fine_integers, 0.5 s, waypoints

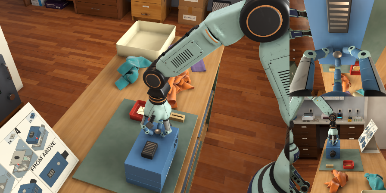R 418 7 947, 0 0 -100, 93 -38 0, 31, tips 0 -24 147, 20 12 147, -20 12 147. Base. Camera 136 634 1679, 36 -68 -64, -89 -45 -2
41822,736,94714,-26047,-17545,50,3089,0,-2368,14688,2006,1219,14714,-2005,1164,14676,0,0,0

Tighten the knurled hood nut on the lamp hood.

41794,715,94654,-12969,-28549,27,3016,0,-2368,14698,2014,1230,14709,-1940,1185,14670,8,-1,0
